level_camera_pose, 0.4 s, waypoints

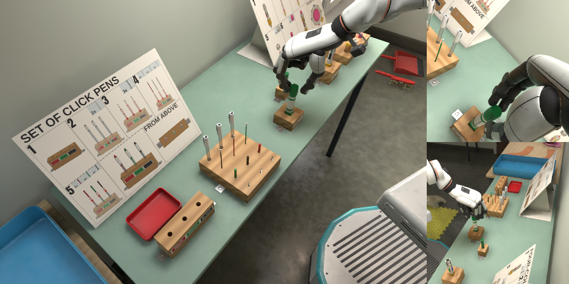R 215 585 671, 0 100 -1, -93 0 38, 28, tips 21 42 176, 33 91 178, 9 91 178, -14 57 94, -31 56 84. Camera 733, -4 78 63, 100 5 0
R554646418500600499407500538028t500500500i500500500m500500500r500500500l500500500

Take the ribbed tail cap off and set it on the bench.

R554646417499600500422499563028t499500500l501500501
